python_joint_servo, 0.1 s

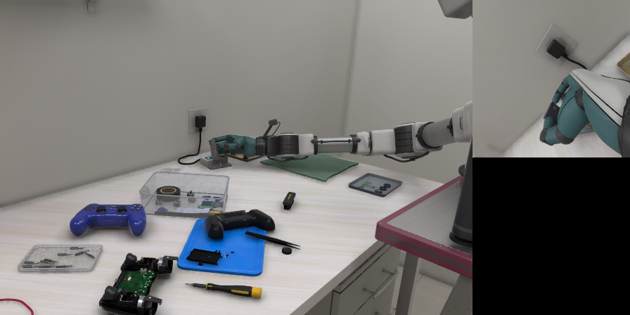R joints 43 113 87 88 -2 0 -18, 1007 94 77, 12 99 -2, 99 -12 -9, 18, tips 17 24 107, 17 69 108, 6 45 63, -10 43 56. Camera 69 891 427, 69 -66 -30, -68 -73 4
arm.servo_j([0.758, 1.980, 1.514, 1.530, -0.031, 0.008, -0.319])
arm.gripper.move(0.018)
arm.move_thumb(0.017, 0.024, 0.107)
arm.move_index(0.017, 0.069, 0.108)
arm.move_middle(0.006, 0.045, 0.063)
arm.move_ring(-0.010, 0.043, 0.056)

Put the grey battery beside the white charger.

arm.servo_j([0.758, 1.954, 1.495, 1.536, -0.025, -0.005, -0.312])
arm.gripper.move(0.003)
arm.move_thumb(0.017, 0.029, 0.104)
arm.move_index(0.018, 0.062, 0.105)
